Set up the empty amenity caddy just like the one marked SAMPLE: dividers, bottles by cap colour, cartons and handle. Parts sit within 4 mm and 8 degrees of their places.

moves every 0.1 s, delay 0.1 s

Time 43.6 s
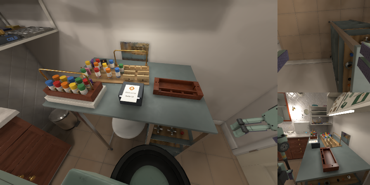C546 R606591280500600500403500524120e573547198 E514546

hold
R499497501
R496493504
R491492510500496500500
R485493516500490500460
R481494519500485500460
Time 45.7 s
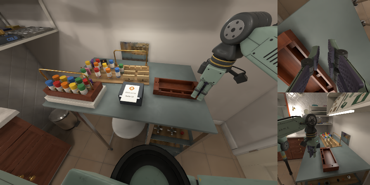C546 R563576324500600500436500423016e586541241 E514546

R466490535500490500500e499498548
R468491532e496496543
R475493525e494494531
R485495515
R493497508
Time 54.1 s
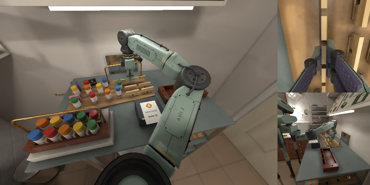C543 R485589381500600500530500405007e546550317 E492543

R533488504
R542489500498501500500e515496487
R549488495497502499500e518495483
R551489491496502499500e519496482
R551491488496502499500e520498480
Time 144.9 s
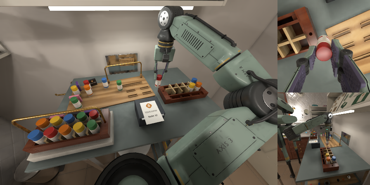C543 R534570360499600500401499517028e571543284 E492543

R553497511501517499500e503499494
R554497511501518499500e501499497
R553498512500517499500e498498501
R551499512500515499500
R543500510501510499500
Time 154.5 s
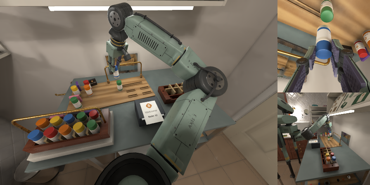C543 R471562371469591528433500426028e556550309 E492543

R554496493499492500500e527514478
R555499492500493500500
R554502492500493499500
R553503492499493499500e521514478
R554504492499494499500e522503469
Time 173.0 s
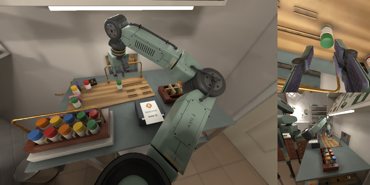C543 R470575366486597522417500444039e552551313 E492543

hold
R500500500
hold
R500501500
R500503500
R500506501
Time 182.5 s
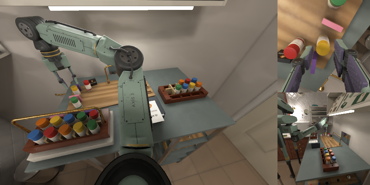C543 R406577352500600500426500433039e490539327 E492543

hold
R500499500500501500500
hold
R500500500500500500500
R500501500
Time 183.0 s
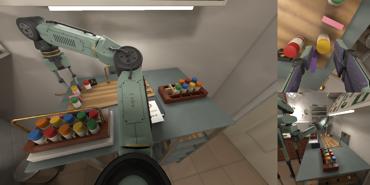C543 R406577352500600500425500433039e490539327 E492543

R500504501
R500508502
R500514501
R500517500500500500484
R500516500
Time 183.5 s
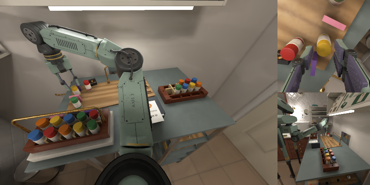C543 R406583352500600500425500433038e491542329 E492543

R500511500
R500505500
hold
hold
R500497500e499496498
R501492500e499493497
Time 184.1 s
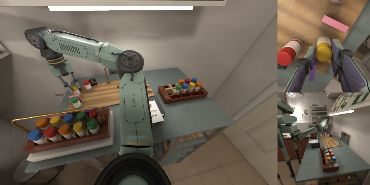C543 R406585352500600500426500433028e491542329 E492543

R507488501
R516488501
R530491502500503500500
R541495503500507500500e539494496
R549496504499512500500e546493493
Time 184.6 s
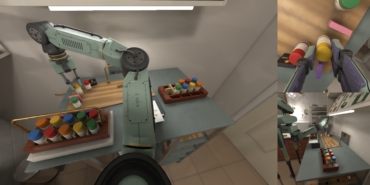C543 R416580353500600501424500436028e503539327 E492543

R553496504499515500500e547502495
R554496504499516499500e546510495
R555496504499517499500
R553495504499516499500
R552495504500514499500e540498483
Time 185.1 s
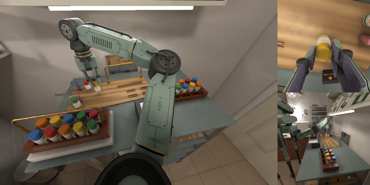C543 R444578355499600500409499459028e528541323 E492543

R552496504500514500500e540498480
R551496504500514500500e537499479
R552495504499513499500e534500478
R552495504499513499500e532501477
R552495504500513500500e530501476
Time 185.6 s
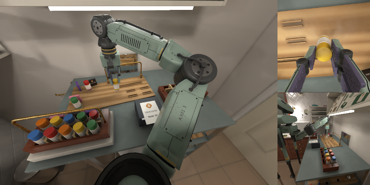C543 R472576357500600500401500484028e548541311 E492543

R554495505500514500500e530502475
R553496505500514499500e526502476
R554496505500514499500e523499474
R555496504500514499500e521495471
R554496504500514500500e518495473
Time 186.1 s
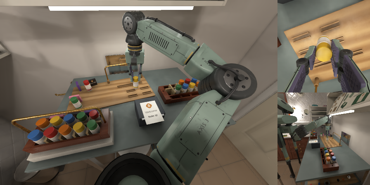C543 R501573360500600500400500510028e562541297 E492543

R554496505500515500500e516499477
R553496505500515499500e513501480
R554496505500516499500e511500482
R553495504500516500500e509500484
R553495504500516500500e507499487
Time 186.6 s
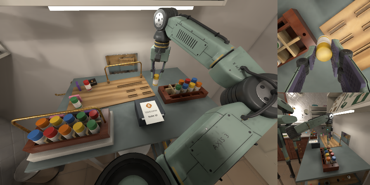C543 R531571362500600500408500538028e569541285 E492543

R551496504500514499500e505499489
R544497504500509499500e504500493
R535499503500505499500e503502496
R520503502e502502498
R510507501
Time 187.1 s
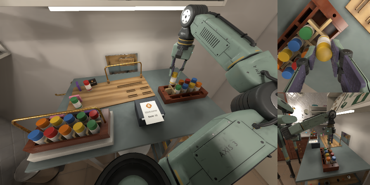C543 R554570364500600500416500554028e571542282 E492543

R503505501
R500502500
hold
hold
R500501500
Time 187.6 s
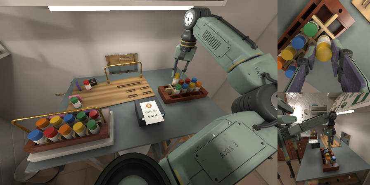C543 R555572364500600500416500554028e572543282 E492543

R500504500499501501500
R500508499
R500512499
R500516500
R500518501
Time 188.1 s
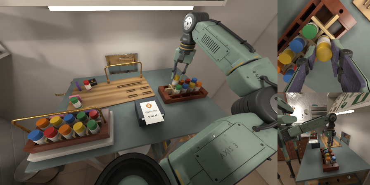C543 R555577364499600499416500555028e574546281 E492543

R500517500
R500515500
R500511500e502503497
R500508500
hold
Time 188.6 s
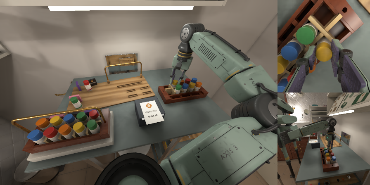C543 R555584364499600499416500555028e575549280 E492543

R500501500
hold
hold
R500501500500500500510
R500501500500500500506
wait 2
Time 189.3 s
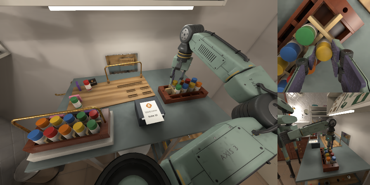C543 R555584364499600499416500555034e575549280 E492543

hold
hold
R500494500
R500487500
R498482500
R494481500
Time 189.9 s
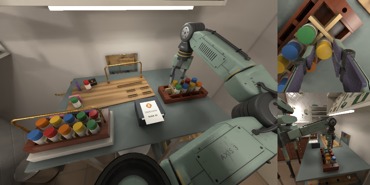C543 R555581364499600499416500555034e574547281 E492543

R484487500501498500500
R472492501501496501500e495493504
R459497501502492502500e496496506
R451500500503487502505e497501508
R448500501505484503500e497504510
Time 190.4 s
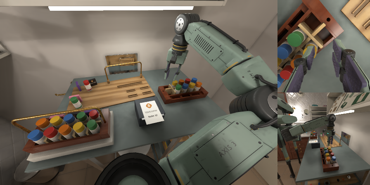C543 R541576364498600502412497547034e572545284 E492543

R448499501505483504500e495504512
R446499501505482504500e494503513
R446499501506483503500
R445498501506484502500
R446498500506485502500e487501520
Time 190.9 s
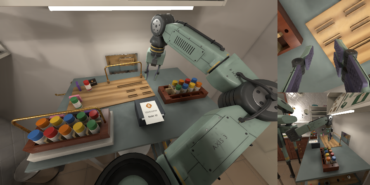C543 R512575365491599510402489516039e568546292 E492543

R445499500505485502500e485499520
R445499501506485502500e483499522
R445499501506485502500e481499523
R445499501506485502500e479498523
R445499501506485501500e477498523
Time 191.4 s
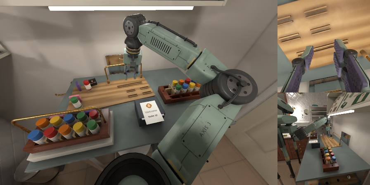C543 R482574365485597517402487487039e558545304 E492543

R445499500507485501500e475498523
R446500500508485501500e473507527
R445500501508484500500e469513530
R445500501508484500500e466508527
R446500501509484500500e468501520
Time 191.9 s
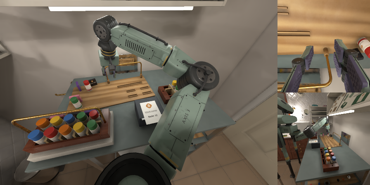C543 R452574365479595524410490458039e541547319 E492543

R449499501509484500500e469497516
R450498501509484500500e467497515
R452499501507488500500e466501515
R459501500505492500500e466510516
R472503500e475512513
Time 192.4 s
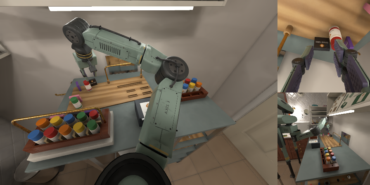C543 R425574366472591531424499435039e523548328 E492543

R485505501501499500500
R494503501
hold
hold
hold
hold
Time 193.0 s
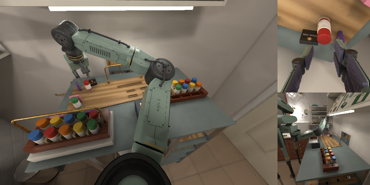C543 R419575366472591532426500433039e519550329 E492543

R500503500
R500507499
R500512500
R500514500
R500516500
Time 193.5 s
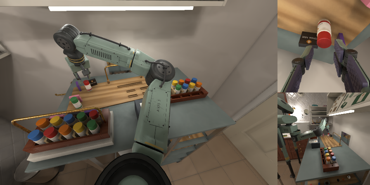C543 R419580366472591532426500433039e520552330 E492543

R500516500500500500485
R500513500
R500508499
Re502499499
R500502500
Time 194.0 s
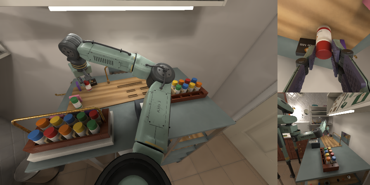C543 R419585366472590532426500433029e521555331 E492543

hold
hold
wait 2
R500496500
R501490500
R508486499
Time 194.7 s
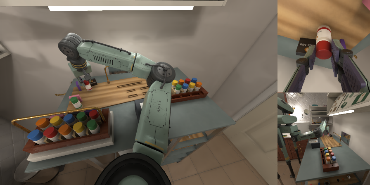C543 R419583366472591532426500433028e521554330 E492543

R517488498
R530491497500498500500e527500491
R542494496499496500500e537504487
R551495494499494500500e544510483
R555496494499493499500e545514481
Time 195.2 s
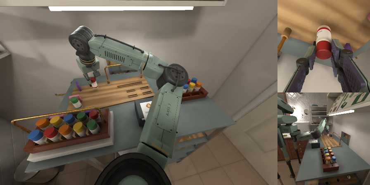C543 R437578364470591530429500429028e537555324 E492543

R555495494499492499500e542514479
R555495493499492499500e540515477
R555495493499493499500e538515475
R555495494499493499500e534515475
R555494494500493499500e532517474
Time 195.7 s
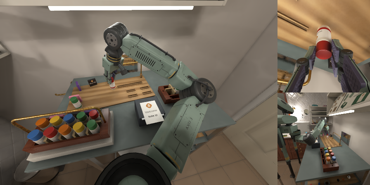C543 R466576360467591525440500420028e558564312 E492543

R554495494500494499500e528515474
R555495494499494499500e526514473
R556495494499493500500e526507468
R555496494500493500500e525500464
R554496494500494500500e523496462
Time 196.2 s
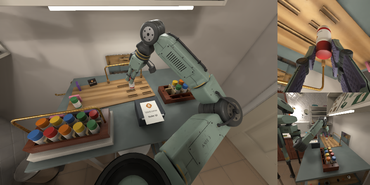C543 R496573357464591521450500414028e573569295 E492543

R555496494500494500500e520494462
R554496494500493500500e517489461
R554496494500493500500e513486464
R554495494500493500500e510486467
R555495494500492500500e507484470
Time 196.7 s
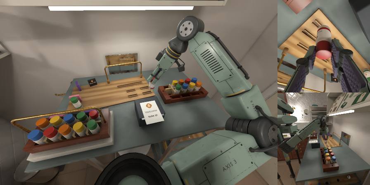C543 R525571353461591516461500408028e582565275 E492543

R553495494500493500500e504482473
R545496495500495499500e502485477
R535499496e501492486
R520503498500499499500e502502492
R509507499e502505497
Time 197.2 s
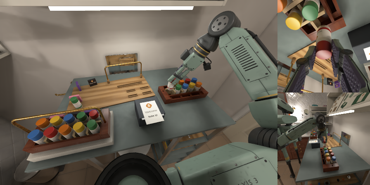C543 R547570351460591513469500405028e583559265 E492543

R503506500
hold
hold
hold
R501501500501500501500
R501504500
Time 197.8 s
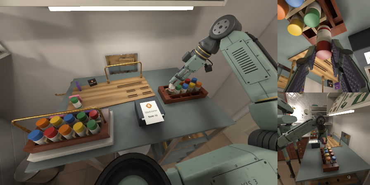C543 R548572351460590513469500405028e584561265 E492543

R501509500501500501500
R500513500
R500516500
R500517500e502507495
R500518500
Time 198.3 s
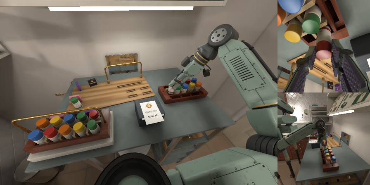C543 R548579351459590514469501405028e585565263 E492543

R500516500
R500511500
R500507500
R500504500
hold
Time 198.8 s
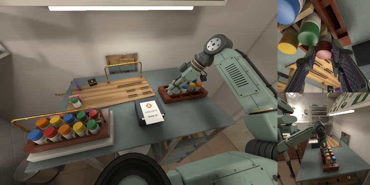C543 R548584351459590514469501405028e586569262 E492543

hold
R500501500500500500510
R500501500500500499505
hold
R500500500500500500500
hold
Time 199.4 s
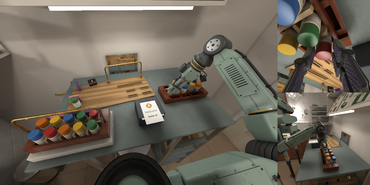C543 R548584351459590514469501405033e586569262 E492543

hold
hold
R500494500
R500488500
R498483499
